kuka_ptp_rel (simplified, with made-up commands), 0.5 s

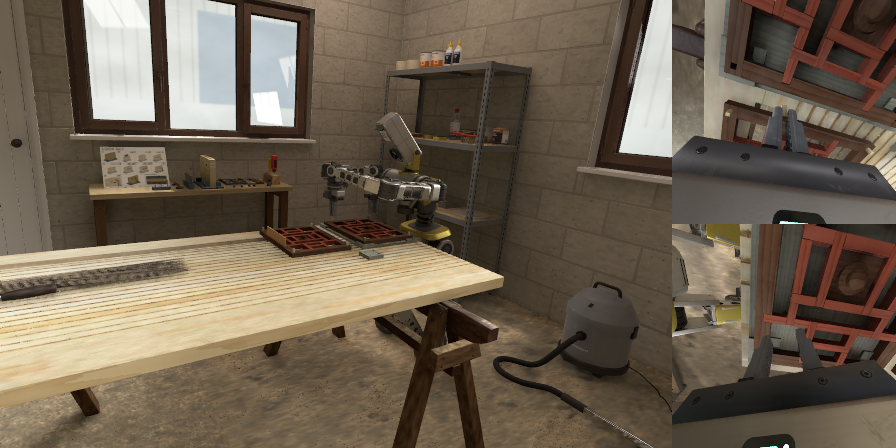R joints 94 19 -77 136 -77 97 5, 220 -41 843, 0 0 -100, 92 38 0, 33. L joints 94 5 -81 74 -89 100 -105, 465 -28 850, 0 0 -100, -10 99 0, 7. Torso joints 232. Base. Camera 1471 1654 1312, -50 -83 -25, -86 51 6

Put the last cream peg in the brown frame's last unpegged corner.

L: PTP_REL {A1 -0.68, A2 -14.57, A3 -1.86, A4 -10.96, A5 -1.40, A6 -2.64, A7 -1.79}
L: GRIP(0.0)
